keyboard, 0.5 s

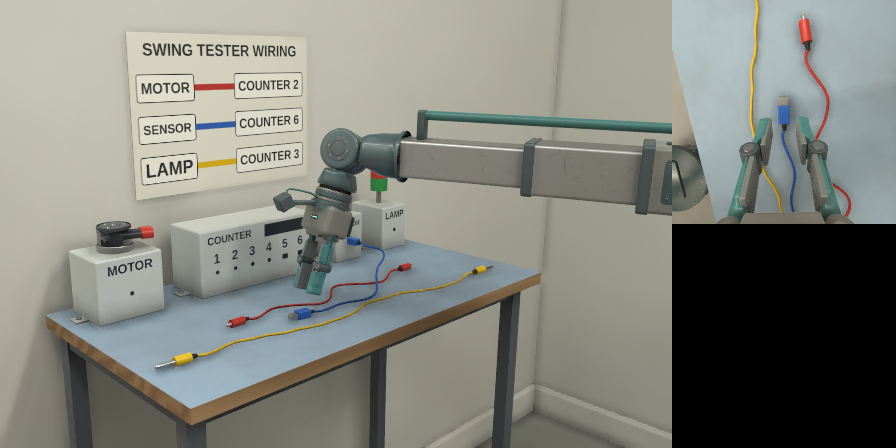R -44 367 1120, -27 94 -20, -60 0 80, 26. Base. Camera 426, 0 23 97, 100 0 0

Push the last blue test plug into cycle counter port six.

> a4 f32 s3
